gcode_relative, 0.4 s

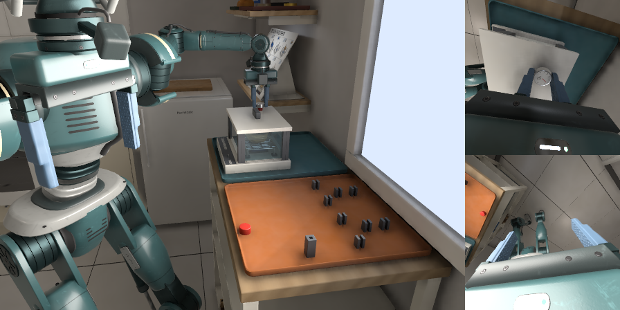R 356 -217 342, 0 0 -100, 0 -100 0, 110. L 170 636 174, 1 0 -100, 79 62 0, 32. Base. Camera 683 -456 501, -46 79 -40, 87 49 -2

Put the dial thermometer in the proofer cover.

T2 G91 G1 X0.1 Y0.3 Z-2.8 A-0.6 B0.2 C0.0 S48.4
